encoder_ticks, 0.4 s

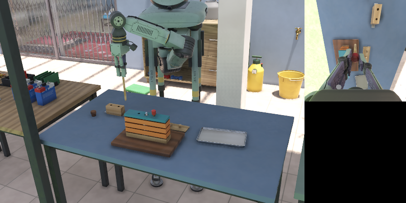R joints -30 118 66 82 -118 -116 39, 676 -148 312, -1 0 -100, -97 23 1, 18. Torso joints 590. Base. Camera 2087 331 826, -88 -22 -42, -21 98 -6
1711,3388,2794,2980,711,734,2486,18,590,0,0,2048

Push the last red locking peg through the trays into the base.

1706,3422,2883,2808,747,735,2690,13,591,0,0,2048
